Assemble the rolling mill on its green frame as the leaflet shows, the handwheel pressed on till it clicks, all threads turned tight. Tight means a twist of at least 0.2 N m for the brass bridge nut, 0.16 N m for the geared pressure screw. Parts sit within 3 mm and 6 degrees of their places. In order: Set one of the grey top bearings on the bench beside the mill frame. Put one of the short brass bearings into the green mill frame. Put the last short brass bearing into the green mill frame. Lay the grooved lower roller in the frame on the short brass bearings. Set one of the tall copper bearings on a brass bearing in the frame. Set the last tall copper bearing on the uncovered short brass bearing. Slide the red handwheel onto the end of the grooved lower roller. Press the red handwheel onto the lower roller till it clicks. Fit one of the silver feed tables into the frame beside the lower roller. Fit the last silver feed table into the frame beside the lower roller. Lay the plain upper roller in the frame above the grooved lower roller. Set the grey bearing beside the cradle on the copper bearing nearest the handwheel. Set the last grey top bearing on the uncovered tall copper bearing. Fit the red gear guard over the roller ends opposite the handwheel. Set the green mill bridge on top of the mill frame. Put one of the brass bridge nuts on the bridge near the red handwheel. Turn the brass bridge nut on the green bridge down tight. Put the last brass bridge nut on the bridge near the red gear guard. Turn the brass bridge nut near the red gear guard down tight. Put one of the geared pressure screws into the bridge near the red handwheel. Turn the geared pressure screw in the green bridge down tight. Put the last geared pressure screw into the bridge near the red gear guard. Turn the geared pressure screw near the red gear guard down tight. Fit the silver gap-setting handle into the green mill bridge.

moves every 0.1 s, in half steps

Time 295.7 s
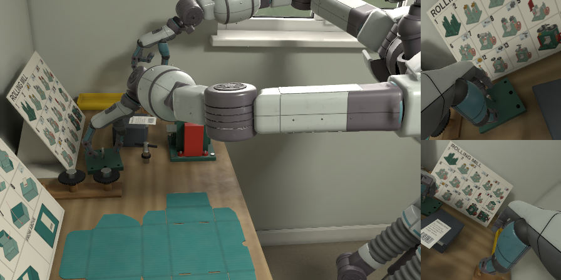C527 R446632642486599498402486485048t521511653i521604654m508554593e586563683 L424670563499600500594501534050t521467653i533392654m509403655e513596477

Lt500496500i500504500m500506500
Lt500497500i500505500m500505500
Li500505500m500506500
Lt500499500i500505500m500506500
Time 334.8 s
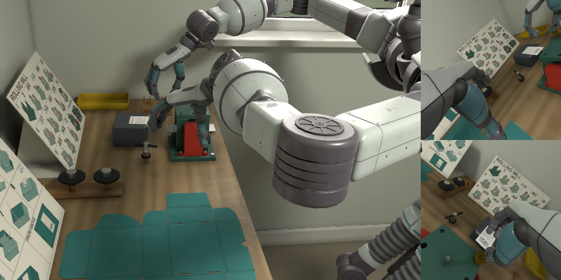C527 R466639606496600498405496468034t516536651i534590654m509590654e584567682 L483632523487599505592514464119t521513652i534371654m509370655e540577397

R530504503t495484502e521496511
R526502488t501486502
R520500477t504490502
R510500472t507496501
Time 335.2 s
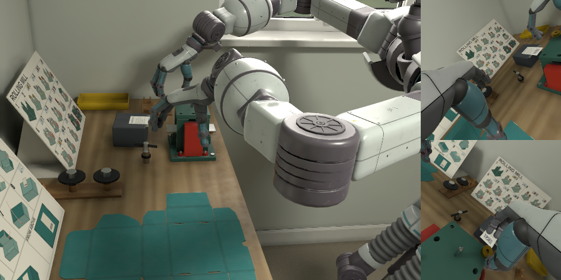C527 R471639604496600498406496467052t512518653i534590654m509590654e587567684 L483632523487599505592514464119t521513652i534371654m509370655e540578397

R505500472t510501501
R501500480t510505500
Rt509509500
Rt505509499
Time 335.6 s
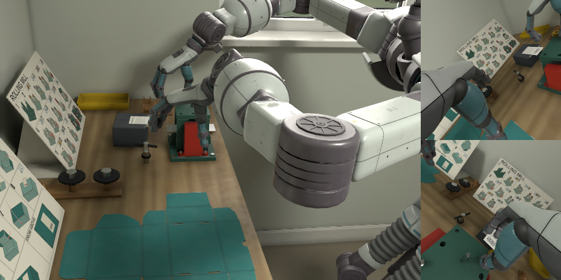C527 R471639600496600498406496467051t523519654i534590654m509590654e585567683 L483632523487599505592514464119t521513652i534371654m509370655e540578397

Rt503509499
R499500498t500509499
R493500492
R484500488t498507499
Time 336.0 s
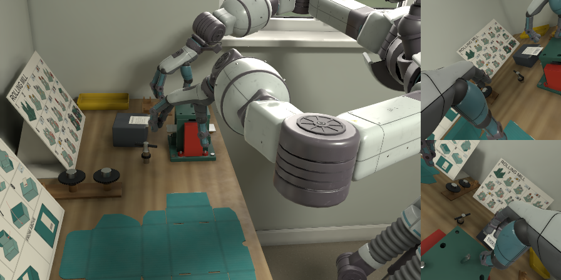C527 R470639599496600498405496468045t526525653i534590654m509590654e585566682 L483632523487599505592514464119t521513652i534371654m509370655e540578397

R476502491t497506499
R476502500t496505500
R479502513t495502500
R483500523e499496498
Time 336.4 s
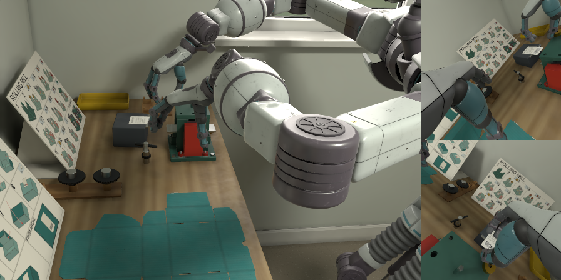C527 R466639599496600498405496468038t526532653i534590654m509590654e581567680 L483632523487599505592514464119t521513652i534371654m509370655e540578397

R491502529t493498500e504496502
R498502531t492495500
R509504529t493492501
R517504525t494488501
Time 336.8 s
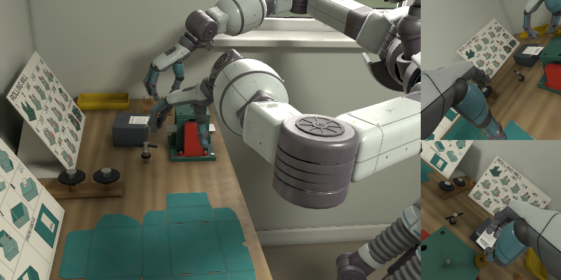C527 R465639605496600498405496468033t518537651i534590654m509590654e583566682 L483632523487599505592514464119t521513652i534371654m509370655e540578397

R525504513t497485502
R528504499t500484502
R525502486t504487502
R520502477t507491501
